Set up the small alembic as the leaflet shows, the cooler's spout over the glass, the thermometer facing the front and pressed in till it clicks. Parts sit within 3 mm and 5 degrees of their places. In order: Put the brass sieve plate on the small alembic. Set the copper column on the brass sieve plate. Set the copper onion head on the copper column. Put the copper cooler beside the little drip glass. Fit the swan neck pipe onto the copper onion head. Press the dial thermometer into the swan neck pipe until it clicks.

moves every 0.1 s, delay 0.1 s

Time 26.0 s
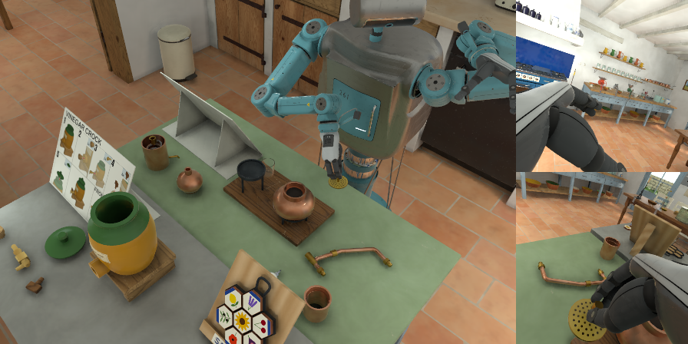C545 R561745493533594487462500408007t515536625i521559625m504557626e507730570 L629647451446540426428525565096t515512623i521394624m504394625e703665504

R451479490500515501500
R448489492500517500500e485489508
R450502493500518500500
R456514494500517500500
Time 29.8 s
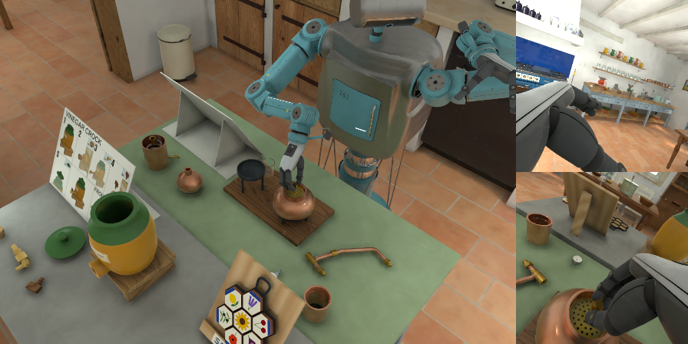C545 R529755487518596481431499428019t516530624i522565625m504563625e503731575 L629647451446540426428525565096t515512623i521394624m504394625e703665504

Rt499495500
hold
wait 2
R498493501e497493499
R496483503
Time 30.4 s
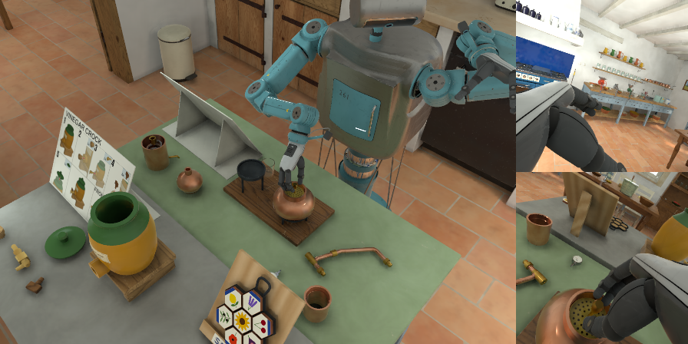C545 R530755487519596481431499428028t515525624i522568625m504568625e502730575 L629647451446540426428525565096t515512623i521394624m504394625e703665504

R495477504
R496478505
R498485503
R499493501
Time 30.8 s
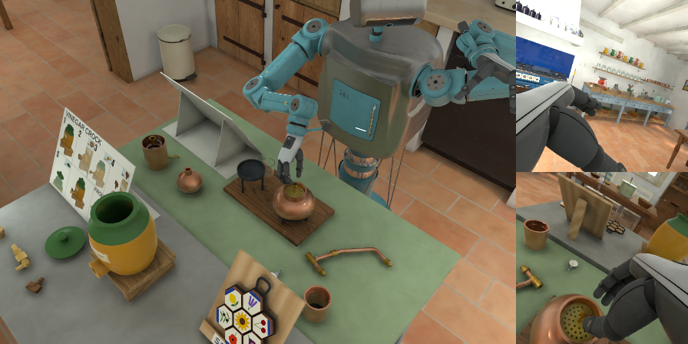C545 R528746489518596481431499428028t515525624i522569625m504568625e500727575 L629647451446540426428525565096t515512623i521394624m504394625e703665504

hold
hold
hold
L499501500
L494505499503503502500
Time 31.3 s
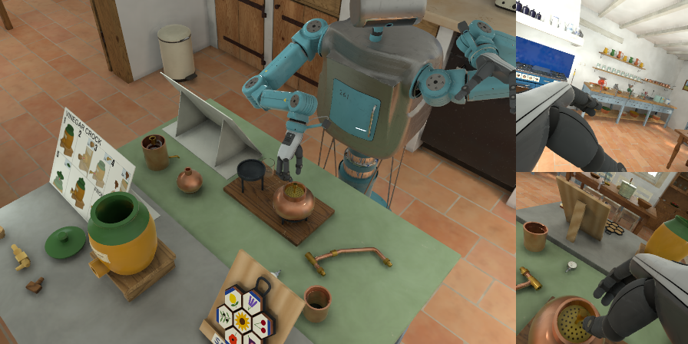C545 R528745489518596481431499428028t515525624i522569625m504568625e500726575 L629647451446540426428525565096t515512623i521394624m504394625e703665504

L486512498506506504500e498503494
L478520497510510507500e497504492
L469527498515513510500e496505488
L461533502520516514500e495508483
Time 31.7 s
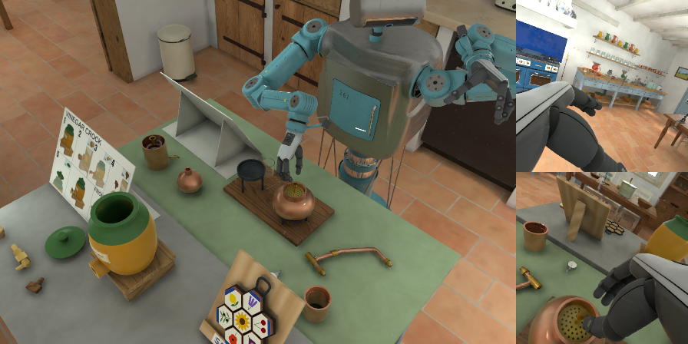C545 R528745489518596481431499428028t515525624i522569625m504568625e500726575 L620655451433544440436508577096t515512623i521394624m504394625e701666501

L455539507526518518500e493511480
L450542514532519522500e492515478
L447542523538518525500e491517476
L446538532545517528500e489520475
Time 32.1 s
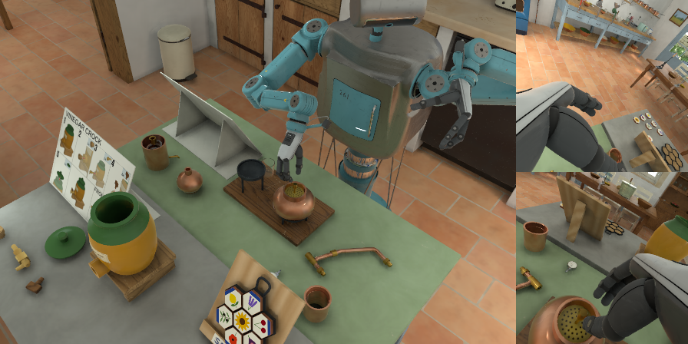C545 R528745489518596481431499428028t515525624i522569625m504568625e500726575 L598672458409537479463456582096t515512623i521394624m504394625e698672492

L448531539553515530500e488524475
L451522543561512531500e488528475
L456511542568508530500e485531475
L462500535575504528500e484536476
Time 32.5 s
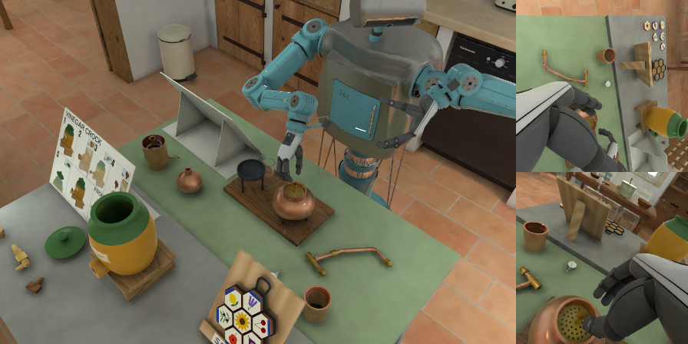C545 R528745489518596481431499428028t515525624i522569625m504568625e500726575 L577680476401495510506402518096t515512623i521394624m504394625e693682482

L467493524581501524500e484540479
Re500501500 L472490508586498521500e483541482
L476493491590495516500e484542487
L479501474592493512500e485545491
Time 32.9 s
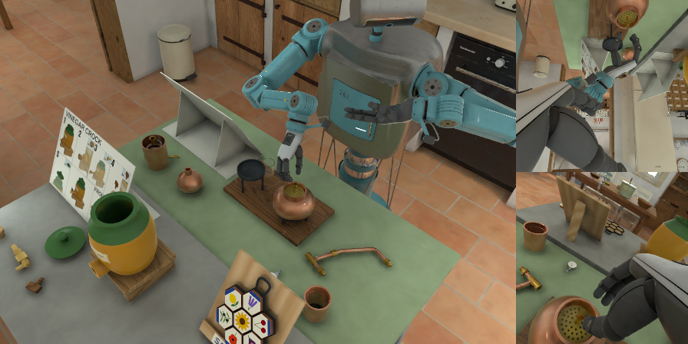C545 R528745489518596481431499428028t515525624i522569625m504568625e500726575 L566676479408469478535455418096t515512623i521394624m504394625e686698474

L481513462592492509500e482546494
L483531453590490506500
R500500500 L486548450586488503500
L489563454580486500500e486542507
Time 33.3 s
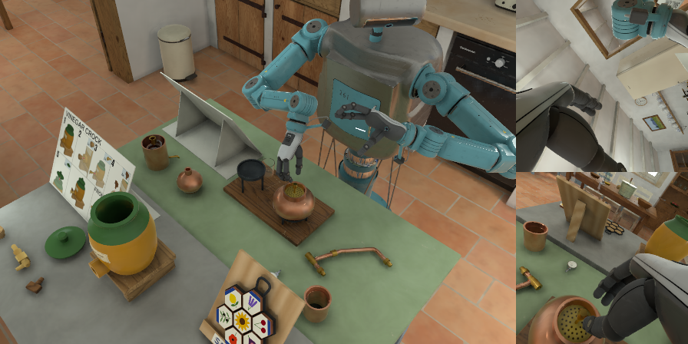C545 R527745489518596481431499428028t515525624i522569625m504568625e500727575 L559686462414506449545557431096t515512623i521394624m504394625e681712473

L493574462572484496500e486540509
L497579471563483491500e488534509
L502578480554484488500e489527509
L506573490545486485500e490523508
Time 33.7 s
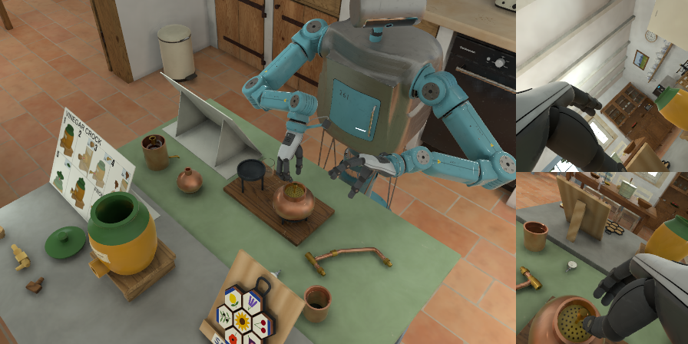C545 R528745489518596481431499428028t515525624i522569625m504568625e500727575 L558723448430564469558576529096t515512623i521394624m504394625e675731477

L510566499538489483500e490519508
L512558507532492483500e491516507
L512550513528495483500e492514506
L512542517525498484500e492512505
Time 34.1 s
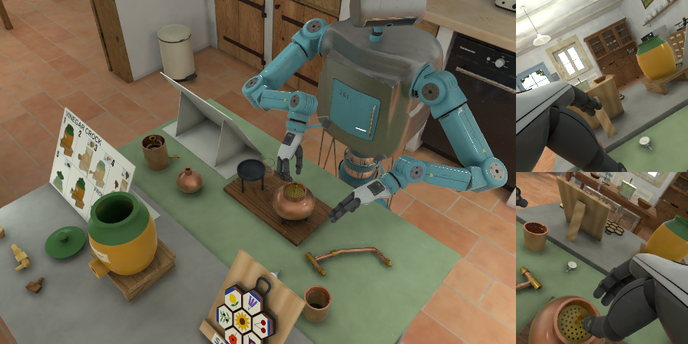C545 R528745489518596481431499428028t515525624i522569625m504568625e500727575 L563749451451587500565537566096t515512623i521394624m504394625e671738480

L511534519521500487500e493510504
L510527519517501489500e495508504
L508520517514501491500e495506503
L506513513510501493500e496504502
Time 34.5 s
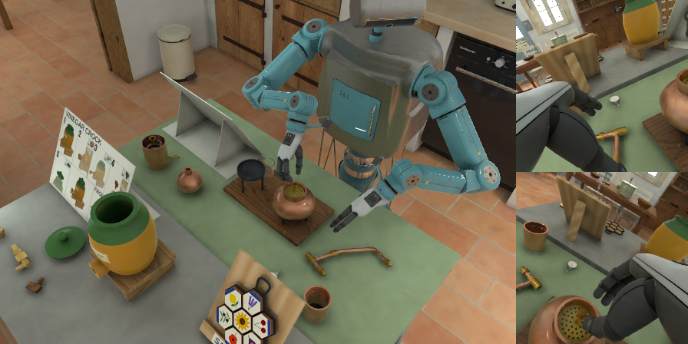C545 R528745489518596481431499428028t515525624i522569625m504568625e500727575 L567760459465591522569510572096t515512623i521394624m504394625e669741482

L504508509506501496500e498503501
L502503504503501498500e499501500
hold
hold
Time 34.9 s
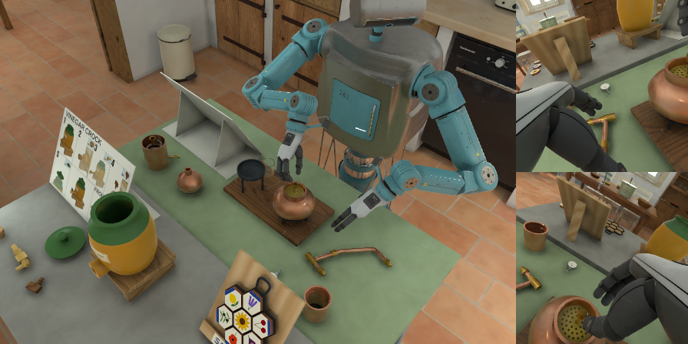C545 R528745489518596481431499428028t515525624i522569625m504568625e500727575 L569763462470591530570500571096t515512623i521394624m504394625e668742483

hold
R493495506 L492501491497503497500
R485490514 L484501481493506493500
R475487523 L476501471490508491500
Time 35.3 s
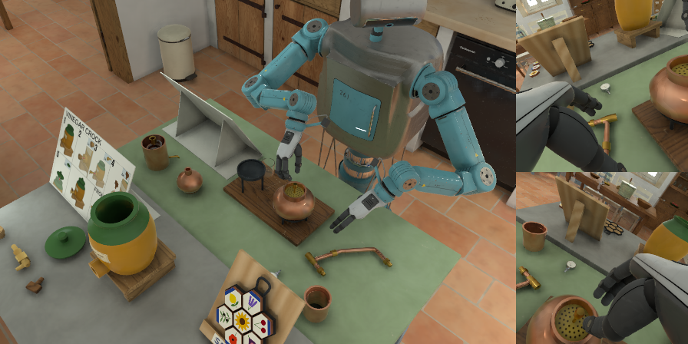C545 R525743492518596481431499428028t515525624i522569625m504568625e498726577 L566764458475593527573500568096t515512623i521394624m504394625e663742479

R469486530e478493529 L471501466488509490500
R466484534 L469501463487510490500
R465483535 L469500463486510490500
R465484536501500500500 L469500462485509491500
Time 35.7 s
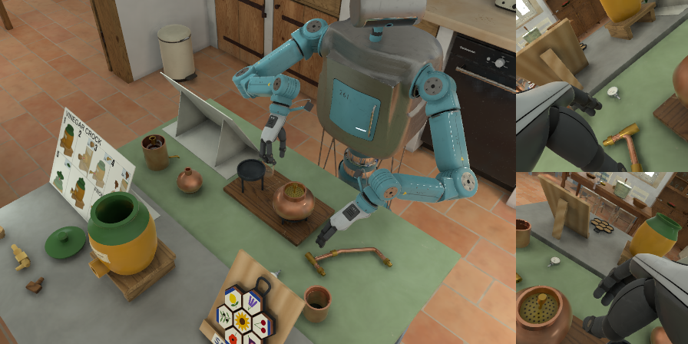C545 R513737503518596480431499428028t515525624i522569625m504568625e491724587 L556764445490598514581499559096t515512623i521394624m504394625e649739473

R465484536 L469499462485509492500
R466484534 L470498463485510492500
R468485531 L471497464485510492500
R475488524 L474495466484510493500
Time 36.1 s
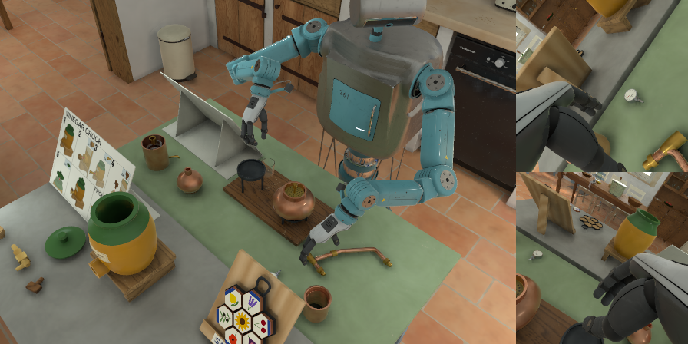C545 R497730520518596481431499428028t515525624i522569625m504568625e483720607 L543764426505600492589499545096t515512623i521394624m504394625e626731469

R482491516 L477492468484510494500
R491495508 L486489470484509495500
L495489473484509495500
R500500500 L502498479487508496500
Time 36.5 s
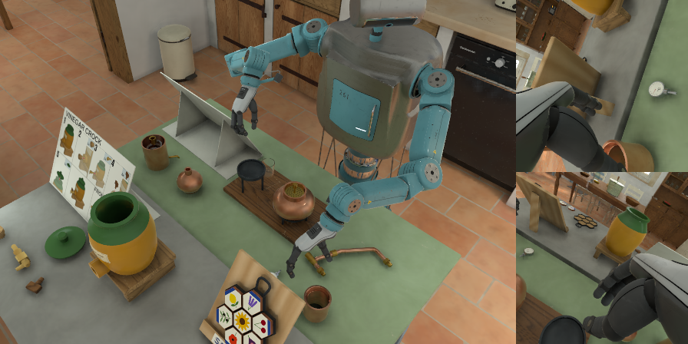C545 R492727524518596481431499428028t515525624i522569625m504568625e482719612 L537759413511594469595499532096t515512623i521394624m504394625e616724468

L506506485490506498500
L505507492494503499500
hold
hold
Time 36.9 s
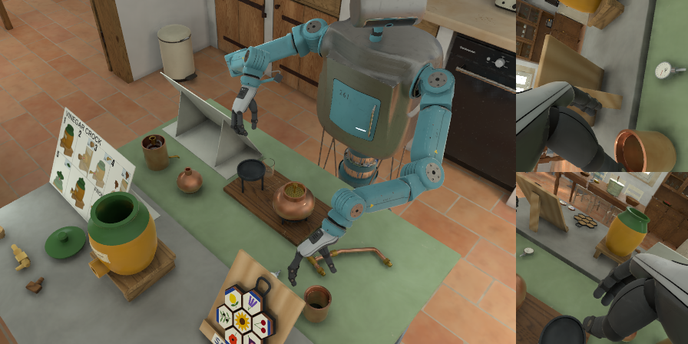C545 R492727524518597481431499428028t515525624i522569625m504568625e482719611 L538761409511591460596500527096t515512623i521394624m504394625e618725468

L500500500500500500500
hold
L501505498t500496501i500505501m500505500
L503513496
L504520494t500496501m500504500
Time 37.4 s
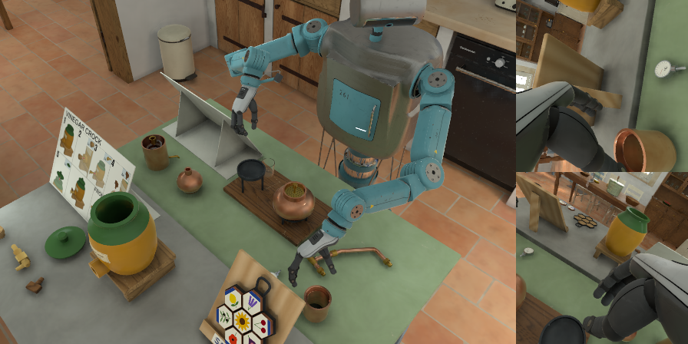C545 R492727524518597481431499428028t515525624i522569625m504568625e482719611 L539763408511591459596500527096t515509624i521399625m504398625e618725468

L504523492
L503522492
L503520493
L502519493
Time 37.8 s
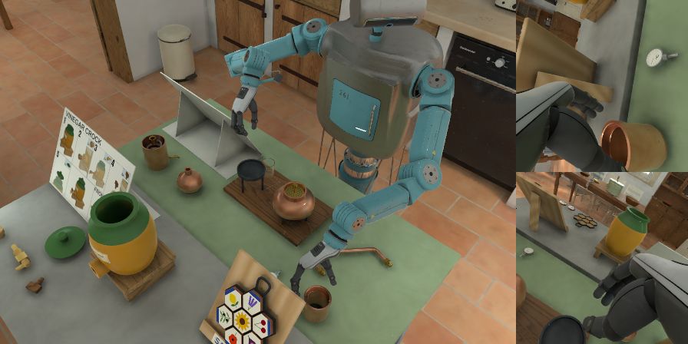C545 R492727524518597481431499428028t515525624i522569625m504568625e482719611 L540771405511591460596500527093t515507624i521399625m504399625e617727469

L502518493
L502517493
L502516494
L501513495
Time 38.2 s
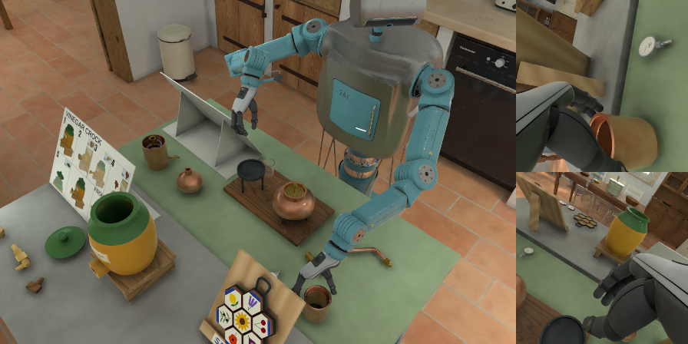C545 R492727524518597481431499428028t515525624i522569625m504568625e482719611 L541779402511591460596500527093t515507624i521399625m504399625e615728470

hold
hold
hold
L501500500
hold
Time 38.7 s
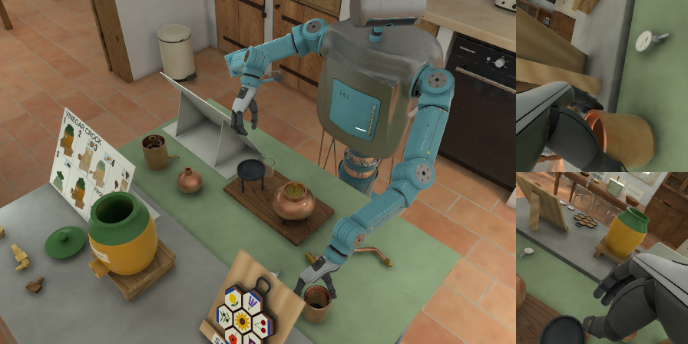C545 R492727524518597481431499428028t515525624i522569625m504568625e482719611 L541781401511591459596500527093t515507624i521399625m504399625e613728471

Lt500497500i500503500m500503500
Lt500492500i500509500m500508500
Lt500488500i500512500m500512500
Lt500489500i500511500m500512500
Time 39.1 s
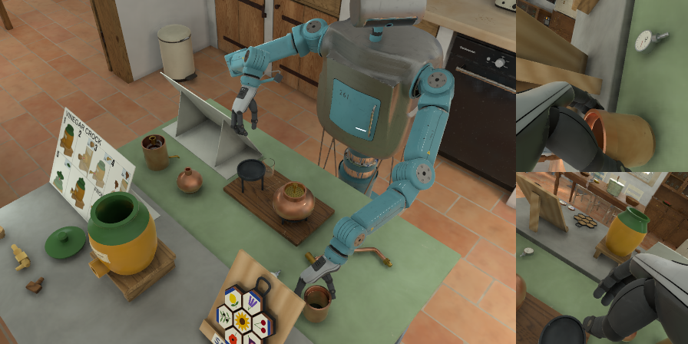C545 R492727524518597481431499428028t515525624i522569625m504568625e482719611 L541781401511591459596500527076t515499625i521408625m504407625e613728471

Lt500498500i500502500m500501500
Lt500494500i500503500m500501500
Lt500486500i500508500m500503500
Lt500482500i500511500m500505500
hold
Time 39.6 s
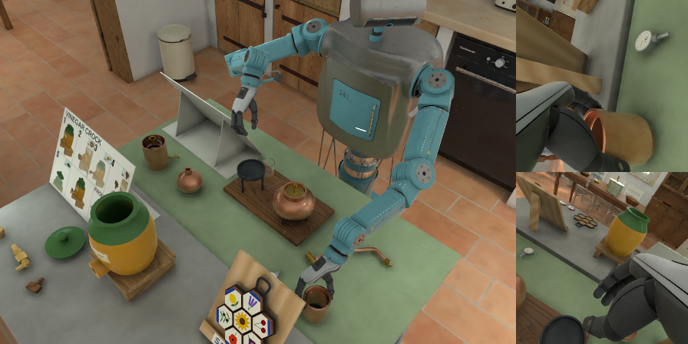C545 R492727524518597481431499428028t515525624i522569625m504568625e482719611 L541781401511591459596500527068t515494625i521412625m504411625e613728471

Lt501482498i499514499m500508499
hold
hold
Lt501481499m500506500
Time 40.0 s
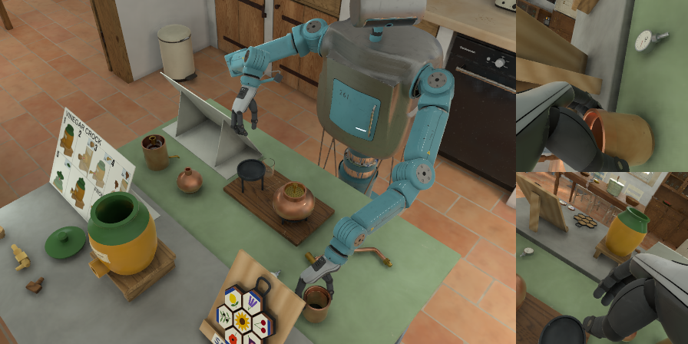C545 R492727524518597481431499428028t515525624i522569625m504568625e482719611 L541781401511591459596500527066t515494624i521413625m504412625e613728471

hold
Lt501482500i500512500
hold
hold
L499499500
Lt501481498
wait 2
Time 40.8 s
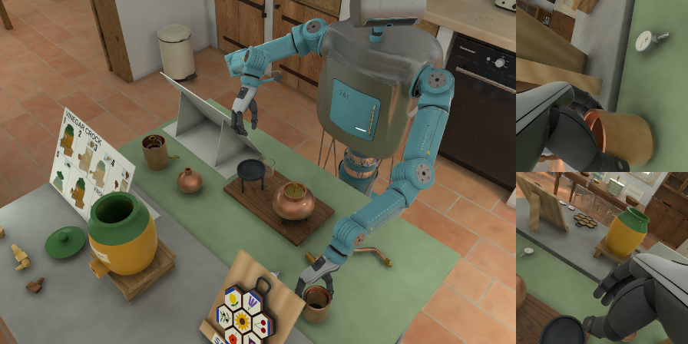C545 R492727524518597481431499428028t515525624i522569625m504568625e482719611 L541781401511591459596500527066t515494625i521413625m504412626e613728471

hold
L500488502500501500500
L498476506500503500500
L495465514499508500500
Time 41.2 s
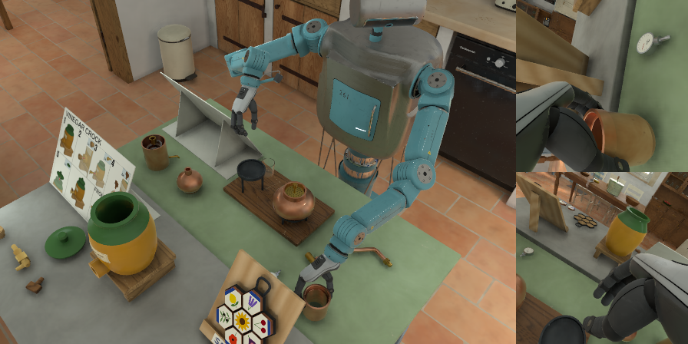C545 R492728524518597481431499428028t515525624i522569625m504568625e482719611 L541778402511591459597500526066t516494624i521413625m504412626e614728471

L492460523499514500500
L490460532500518501500
L490464539500519501500
L492467543500518500500e515495494
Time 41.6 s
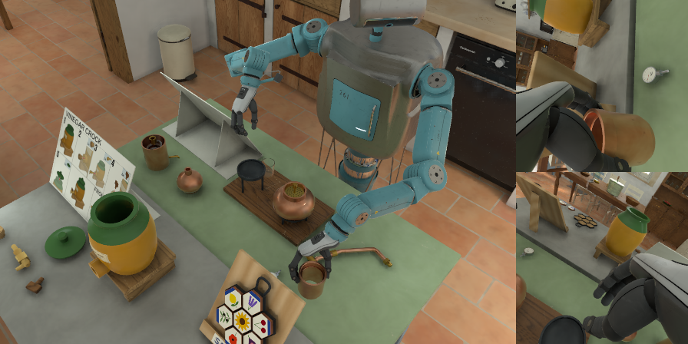C545 R492727524518596481431499428028t515525624i522569625m504568625e482719611 L536761414500590457600501502066t516494624i521413625m504412626e622727467

L494468544500518500500
L498468545501518500500
L501468545501518500500
L503468545500517499500
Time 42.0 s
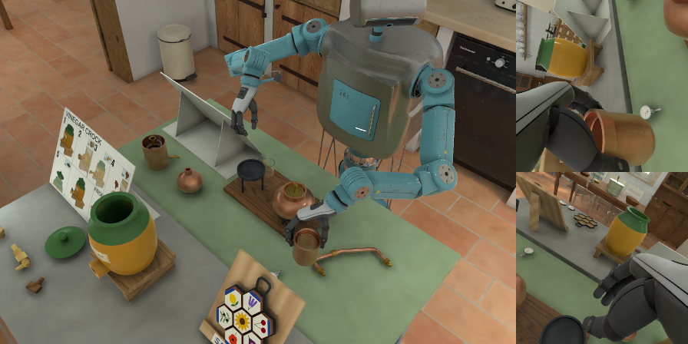C545 R492727524518596481431499428028t515525624i522569625m504568625e482719611 L535748433489590458597501477066t516494624i521413625m504412626e628724465

L503469546500517499500
L503471547501517500500
L503473548501518500500
L501476549501518499500
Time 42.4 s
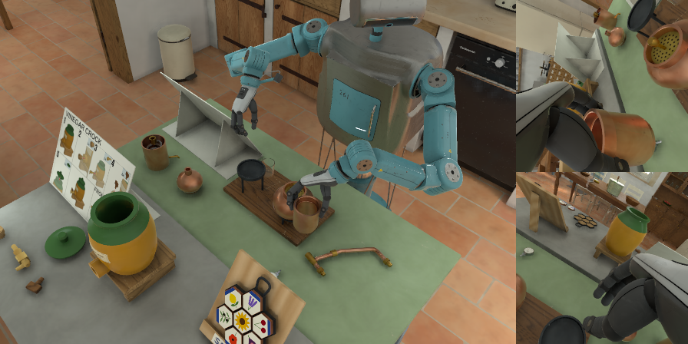C545 R492727524518596481431499428028t515525624i522569625m504568625e482719611 L536737450481590461590500457066t516494624i521413625m504412626e629722464

L498479550501517499500
L494484552501517499500
L491491552501517499500
L489501549501511500500
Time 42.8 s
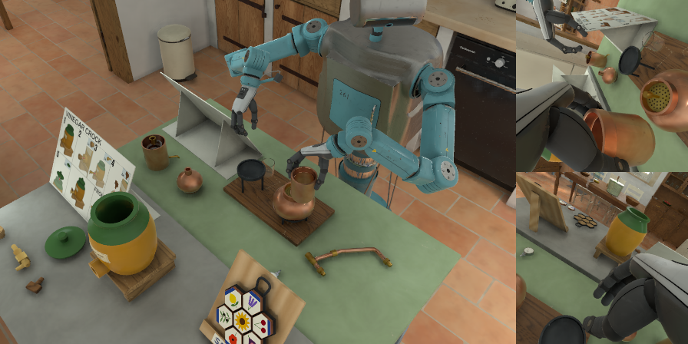C545 R492727524518597481431499428028t515525624i522569625m504568625e482719611 L534729474472590468575499433066t516494624i521413625m504412626e623720465

L488511544501505500500
L491517530
L495518516
R500500500 L498512505
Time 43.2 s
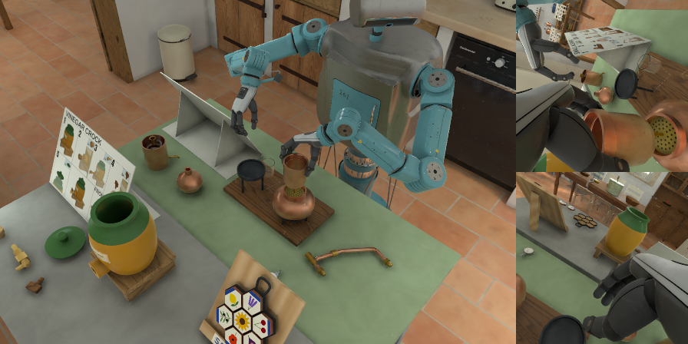C545 R492727524518597481431499428028t515525624i522569625m504568625e482719611 L530735487471591470572500430066t516494624i521413625m504412626e619725467

hold
L500500500
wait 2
L501500500
L501503500
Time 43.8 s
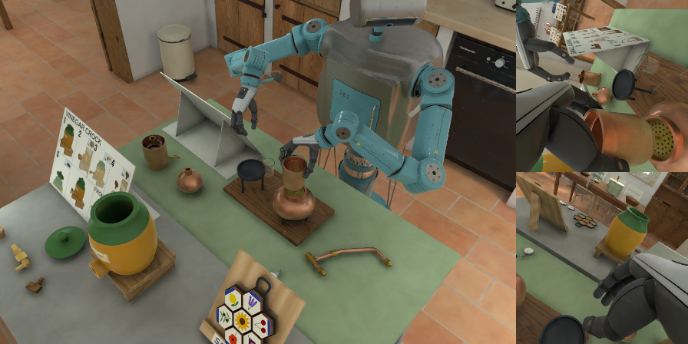C545 R492728524518597481431499428028t515525624i522569625m504568625e482719612 L530737488471591470572500430066t516494624i521413625m504412626e619726468

L502505500
L502505500500500501500
L502505501
L502505500
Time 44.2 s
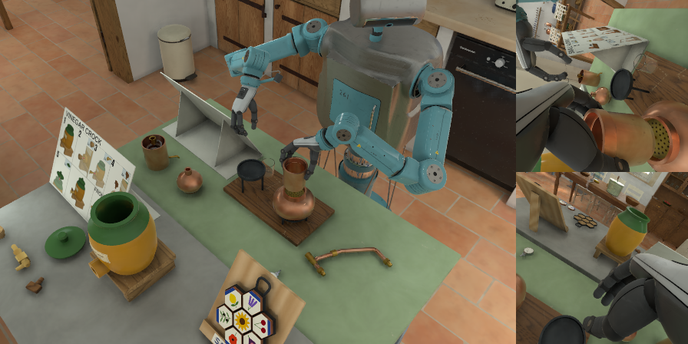C545 R492728524518597481431499428028t515525624i522569625m504568625e482719612 L530739488470591470572501430066t516494624i521413625m504412626e621727468

L502505500
L501505500
L501505500
L501505500499500501500
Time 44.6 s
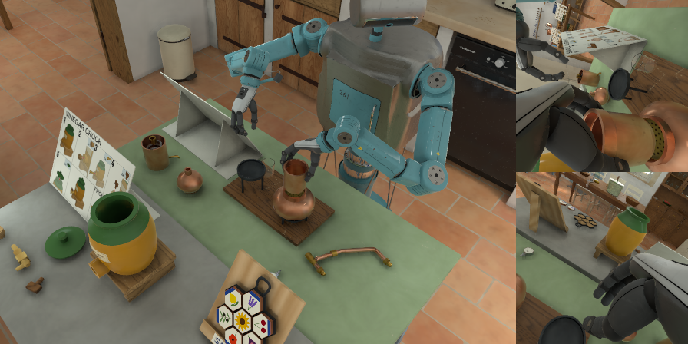C545 R492728524518597481431499428028t515525624i522569625m504568625e482719612 L531741488470591470572501430066t516494624i521413625m504412626e622728468

L501505500
L501505500
L501506500
L500506501
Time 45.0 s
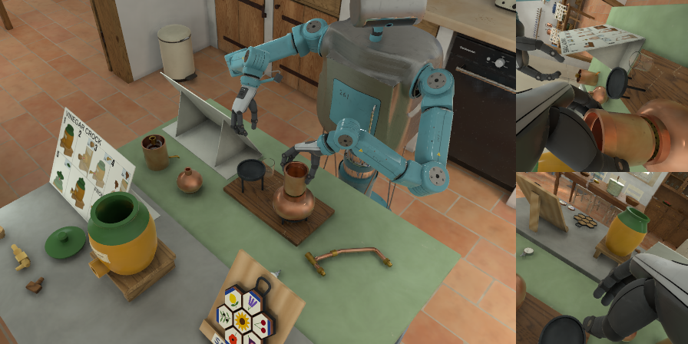C545 R492728524518597481431499428028t515525624i522569625m504568625e482719612 L531743488469590469572501430066t516494624i521413625m504412626e623729469

L500505501
L500505500
L500505500t501481499i498513499m501506498
L500505500
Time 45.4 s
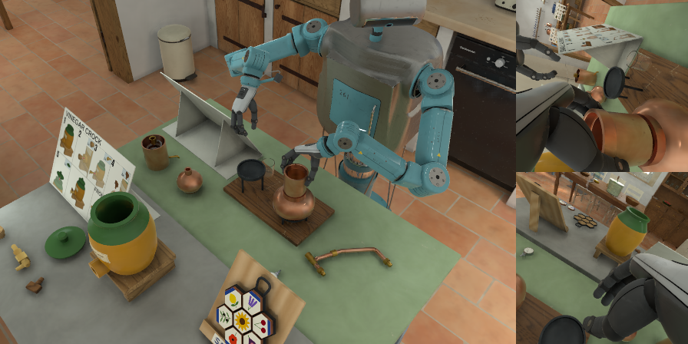C545 R492728524518597481431499428028t515525624i522569625m504568625e482719612 L531746488469590469572501430066t516494624i521413625m504412626e624731469

hold
hold
L500500500t501483500i500511500m501505500
Lt500492500i500505500m500502500
Lt500501500i500499500m500499500
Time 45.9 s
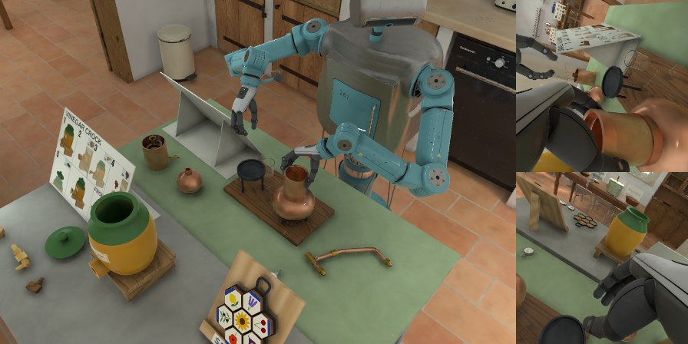C545 R492727524518597481431499428028t515525624i522569625m504568625e482719612 L531747488469590469572501430066t516494624i521413625m505412625e624731469

hold
Lt500502500i499499500m500499500
Lt500502500i499498500m500498500
Lt500504500i500496500m500496500
Lt500508500i500491500m500491500
Lt500509500i501490500m500491500
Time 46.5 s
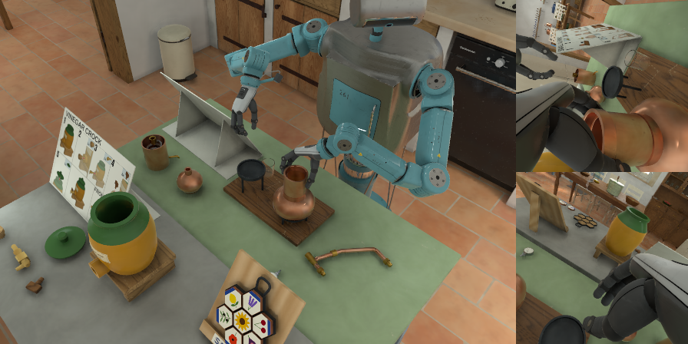C545 R492728524518597481431499428028t515525624i522569625m504568625e482719612 L531747488469590469572501430079t516501624i520407625m504406625e624731469

Lt500506500i501494500
Lm500498500
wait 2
L502495502
L505487505
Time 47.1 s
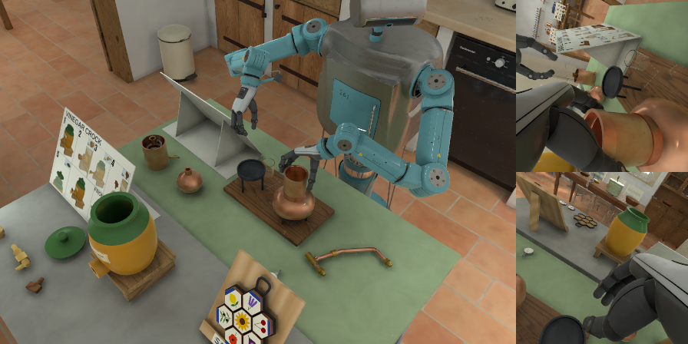C545 R492728524518597481431499428028t515525624i522569625m504568625e482719612 L531747488469590469572501430091t515507624i521400625m504400625e624731469

L507479507
L509475508
L508475508
L507480507
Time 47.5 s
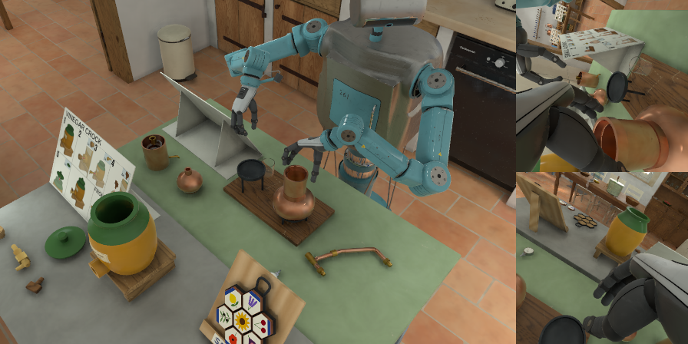C545 R492727524518597481431499428028t515525624i522569625m504568625e482719612 L534739490469590469572501430091t515507624i521400625m504400625e624728468

L504488504
L502495501
hold
L500500500
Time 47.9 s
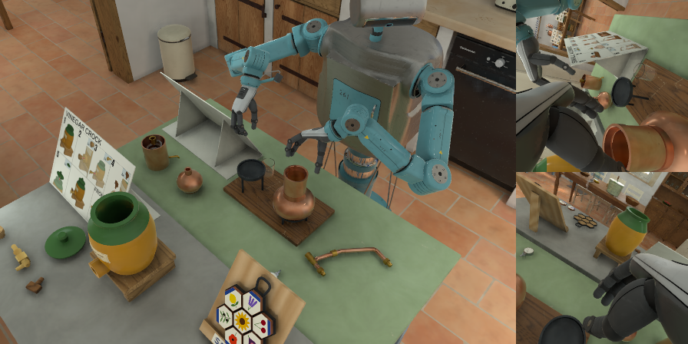C545 R492728524518597481431499428028t515525624i522569625m504568625e482719612 L536734492469590469572501430091t515507624i521400625m504400625e623726467

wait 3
Lt500501500i500497499m500499500
Lt500510497i500488495m500493498
Lt499519492i500480490m500486494
Lt501524485i500475484m500477487
Lt500520486i500483488m500478486
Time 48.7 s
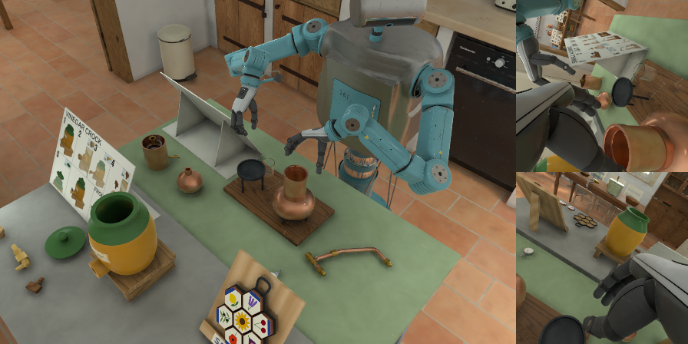C545 R492727524518597481431499428028t515525624i522569625m504568625e482719612 L536734492469590469572501430096t515521620i521385618m504389621e623726467

Lt499511490i500490492
Lt499506494m500493495
Lt500502497m500497498
Lt500498502i500502502m500500501
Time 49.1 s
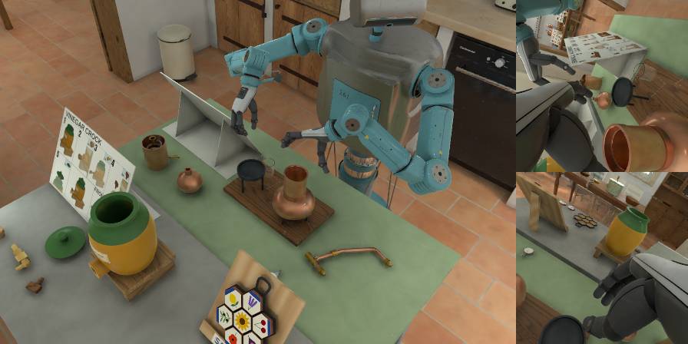C545 R492727524518597481431499428028t515525624i522569625m504568625e482719612 L536734492469590469572501430096t515536607i521371608m504370608e623726467

R500493500 L500492500t500492507i500508506m500507506
R500483500e496488496 L500481500t500488509i500513510m500512510
R500473500 L500469500t500492507i500503502m500502502
R500466500 L500460500t500498501i500502501m500500499
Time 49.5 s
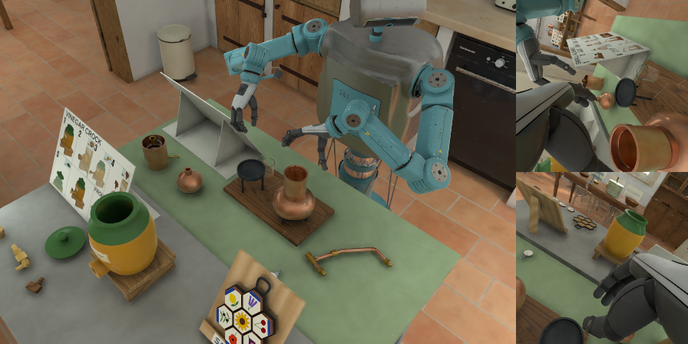C545 R492721524518597481430499428028t515525624i522569625m504568625e481715610 L536727492469590469572501430096t515526615i521380615m504378616e620722466

R500467500 L500462500t500504497i500503502m500504502
R500474500 L500471500t500501499i500504503m500505504
R500485500 L499483500t500498501i500503503m500504504
Lm500503502
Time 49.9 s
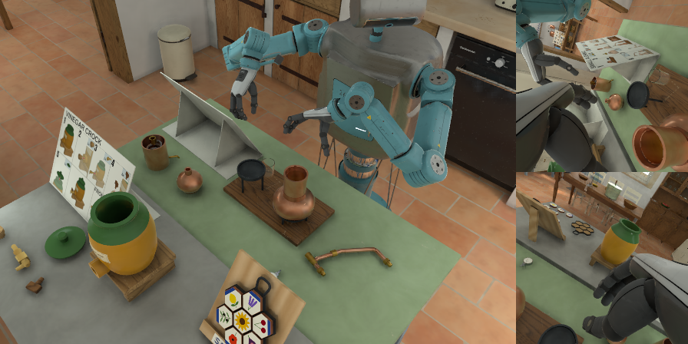C545 R492710524518596481431499428028t515525624i522569625m504568625e480709606 L536714492469590469572501430096t515527615i521383617m504381618e616714465

R500499500 L500499500t500496502i500501501m500502501
Li500504501m500503501
Lt500501499i500501500m500501500
Lt500500501i500499499m500499499
Lm500499500
Lt501499501i500499500
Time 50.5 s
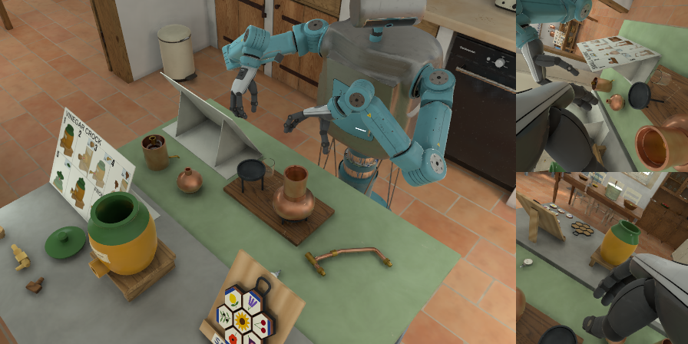C545 R492710524518596481431499428028t515525624i522569625m504568625e480709605 L536714492469590469572501430096t515524617i521384618m504383619e615714464

R499500501 Lt500499500
hold
hold
hold
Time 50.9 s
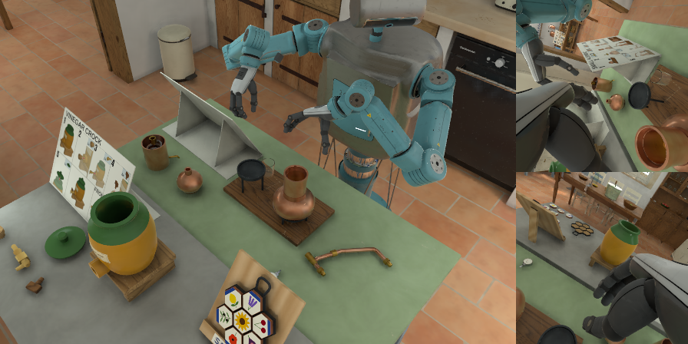C545 R492710524518596481431499428028t515525624i522569625m504568625e480709606 L536714492469590469572501430096t515523617i521383618m504383619e615714464

B500498500
B501492500
B504482500
B506471500
